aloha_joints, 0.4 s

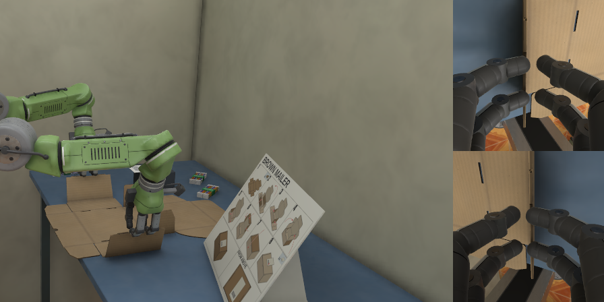R joints 18 -1 65 32 71 -128 122, 531 -234 85, 1 43 -90, 0 -90 -43, 4, tips 18 -15 147, 18 6 143, -18 6 143, -18 -14 147. L joints 18 2 58 38 74 -132 125, 533 236 85, 0 -43 -90, -1 -90 43, 5, tips 18 14 147, 18 -7 143, -18 -6 143, -18 15 146. Torso joints 720. Base. Camera 90 -1362 603, 50 83 -25, 87 -49 9
[0.314, 0.028, 1.017, 0.663, 1.287, -2.307, 2.182, 0.04, 0.018, 0.014, 0.147, 0.018, -0.007, 0.143, -0.018, -0.006, 0.143, -0.018, 0.015, 0.146, 0.312, -0.011, 1.126, 0.560, 1.237, -2.240, 2.135, 0.03, 0.018, -0.015, 0.147, 0.018, 0.006, 0.143, -0.018, 0.006, 0.143, -0.018, -0.014, 0.147, 0.720, 0.000, 0.000, 0.000]

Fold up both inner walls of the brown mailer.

[0.243, -0.028, 1.064, 0.671, 1.307, -2.274, 2.237, 0.07, 0.018, 0.015, 0.147, 0.018, -0.011, 0.146, -0.018, -0.011, 0.146, -0.018, 0.014, 0.147, 0.243, -0.063, 1.168, 0.567, 1.258, -2.203, 2.182, 0.07, 0.018, -0.015, 0.147, 0.018, 0.011, 0.146, -0.018, 0.011, 0.146, -0.018, -0.015, 0.147, 0.719, 0.000, 0.000, 0.000]
